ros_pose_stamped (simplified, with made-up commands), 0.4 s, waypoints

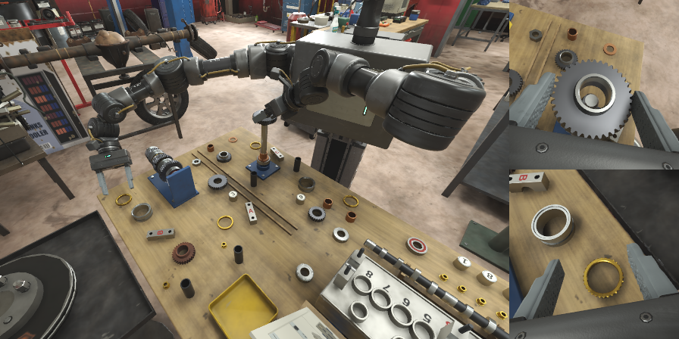R 649 -521 59, 43 62 -65, 82 -57 0, 67. L 248 -203 242, -13 -74 -66, -99 17 0, 79. Base. Camera 853 143 618, -63 -40 -67, -54 84 0
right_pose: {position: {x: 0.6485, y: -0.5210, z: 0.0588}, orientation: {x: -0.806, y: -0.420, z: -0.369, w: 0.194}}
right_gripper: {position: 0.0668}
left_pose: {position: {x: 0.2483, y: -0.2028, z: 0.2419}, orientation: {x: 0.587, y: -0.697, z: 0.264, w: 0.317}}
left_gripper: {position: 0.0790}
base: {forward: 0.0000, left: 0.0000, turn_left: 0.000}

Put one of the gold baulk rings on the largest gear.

right_pose: {position: {x: 0.6485, y: -0.5210, z: 0.0528}, orientation: {x: -0.806, y: -0.420, z: -0.369, w: 0.194}}
left_pose: {position: {x: 0.2483, y: -0.2028, z: 0.1719}, orientation: {x: 0.586, y: -0.697, z: 0.265, w: 0.317}}
left_gripper: {position: 0.0678}
base: {forward: 0.0005, left: 0.0000, turn_left: 0.000}
